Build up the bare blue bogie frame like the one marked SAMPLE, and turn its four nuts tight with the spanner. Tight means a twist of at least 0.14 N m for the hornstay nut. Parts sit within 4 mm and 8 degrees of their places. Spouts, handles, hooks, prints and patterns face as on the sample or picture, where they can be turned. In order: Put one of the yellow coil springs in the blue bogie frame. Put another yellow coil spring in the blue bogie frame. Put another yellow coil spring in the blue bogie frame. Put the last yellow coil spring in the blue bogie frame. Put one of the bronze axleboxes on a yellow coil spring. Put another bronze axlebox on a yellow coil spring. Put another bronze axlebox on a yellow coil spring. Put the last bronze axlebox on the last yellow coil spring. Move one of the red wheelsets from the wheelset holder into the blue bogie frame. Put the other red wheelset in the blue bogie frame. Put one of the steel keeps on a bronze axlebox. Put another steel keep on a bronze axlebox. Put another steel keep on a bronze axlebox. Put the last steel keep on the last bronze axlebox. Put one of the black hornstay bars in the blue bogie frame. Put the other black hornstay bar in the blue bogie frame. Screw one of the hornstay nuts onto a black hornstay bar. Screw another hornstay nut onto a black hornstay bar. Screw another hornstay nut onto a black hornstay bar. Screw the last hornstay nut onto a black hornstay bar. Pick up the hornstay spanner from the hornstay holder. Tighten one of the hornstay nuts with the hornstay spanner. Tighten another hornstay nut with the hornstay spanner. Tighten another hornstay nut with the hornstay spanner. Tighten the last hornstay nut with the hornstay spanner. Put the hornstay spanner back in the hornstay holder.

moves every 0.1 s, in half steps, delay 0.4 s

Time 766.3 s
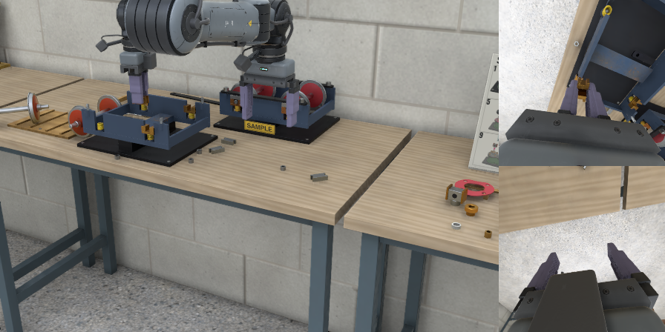C522 R510604569500600500588500452094e468537490 L426615645501600500533500594019e361512674

L439528530502512499500
L468526516
L490520507501502502500
L503512501
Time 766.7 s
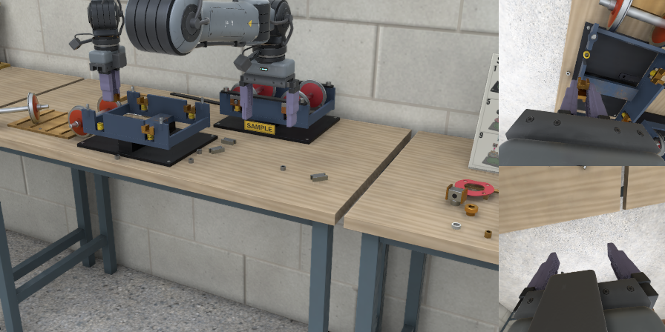C522 R510604569500600500588500452094e468537490 L405618655500600499544500590019e344504668

L502506499
hold
hold
hold
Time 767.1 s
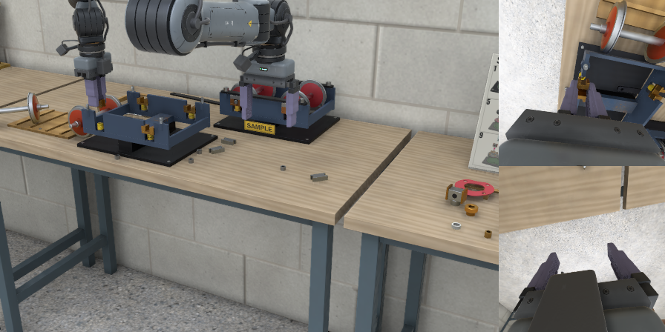C522 R510604569500600500588500452094e468537490 L399623659500600500548500588019e342504667

L500504500499502498500
L500510500
L500520500499500498500
L501530502
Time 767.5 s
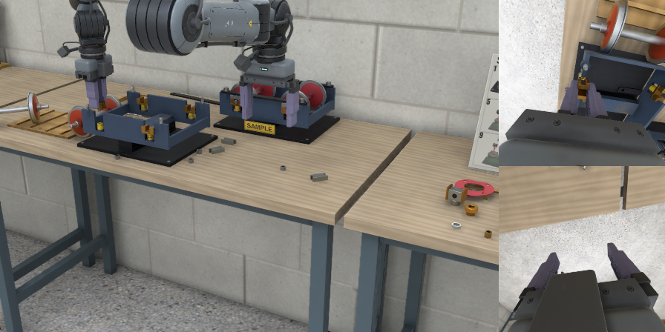C522 R510604569500600500588500452094e468537490 L399623658500600500548500588019e342504667

L500534500
L500534500
L500526500e513510505
L500516500
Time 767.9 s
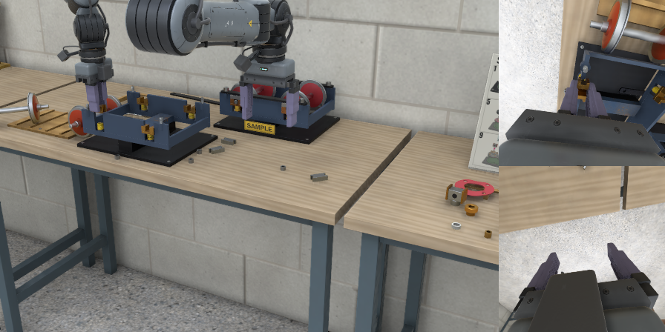C522 R510604569500600500588500452094e468537490 L399628658501600499549500587019e343506667

L501506502
L500502500
hold
hold
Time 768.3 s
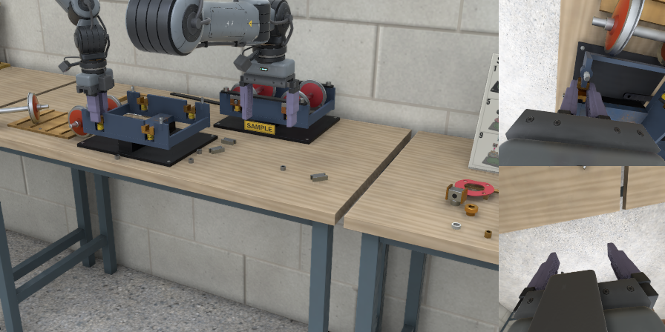C522 R510604569500600500588500452094e468537490 L399634658501600499549500587019e346509667

L500500500500500500510
L500500500500500500505
hold
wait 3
L500494500
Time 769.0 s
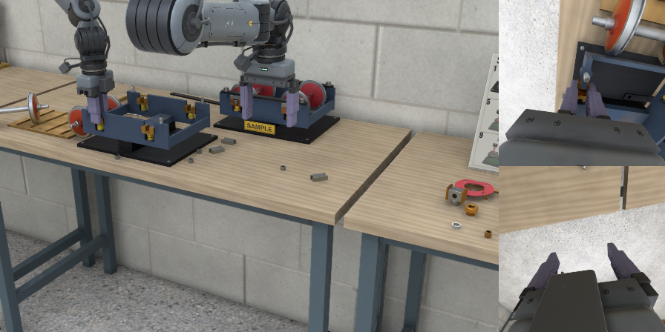C522 R510604569500600500588500452094e468537490 L399634658501600499549500587019e346510667

L500484500
L500466500
L500448500
L490440507500496500515
L471446519499490498500
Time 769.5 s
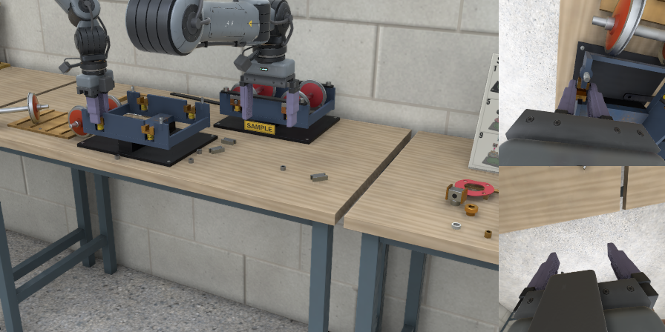C522 R510604569500600500588500452094e468537490 L399633658501600499549500587024e345509667

L449462532499486498500
L428484544499484498500
L416498551499482498500
L412504552499480498500
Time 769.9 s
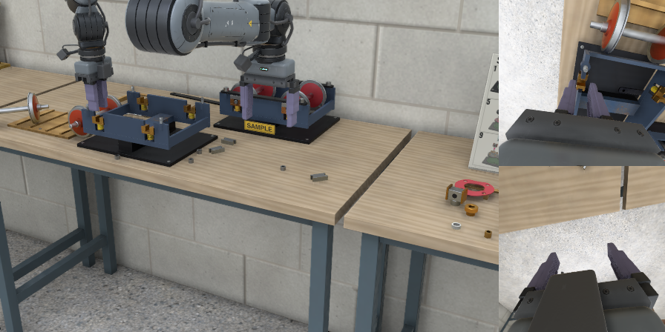C522 R510604569500600500588500452094e468537490 L398622659502600500547500588024e338501665

L413506554499480498500
L415506553500480500500
L414506551500480500500
L415508553499482498500
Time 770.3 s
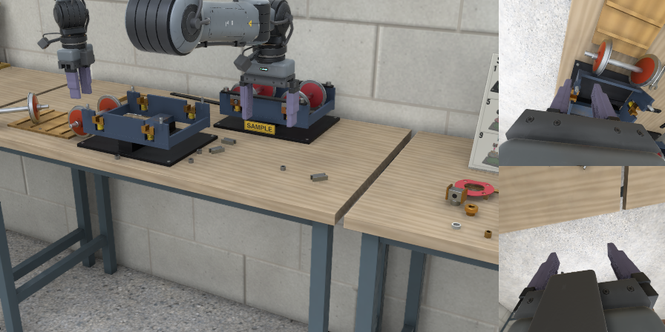C522 R510604569500600500588500452094e468537490 L380619671503600499533500594039e327494659

L415508553499482498500
L415508553502480499500
L414510551502480499500e502498504
L414512551499482498500
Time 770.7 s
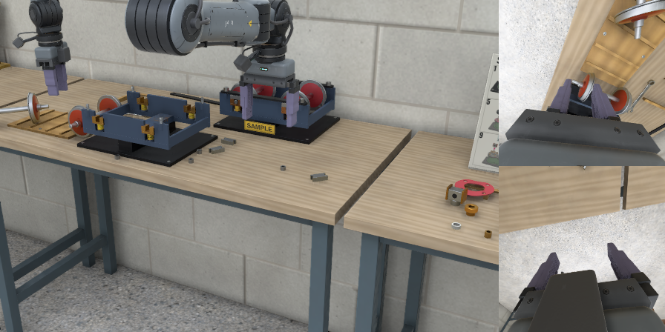C522 R510604569500600500588500452094e468537490 L363620681504600499520500598039e323491654

L417512554501482497500
L416516551500480500500
L423520547500482500500
L440524541502484499500
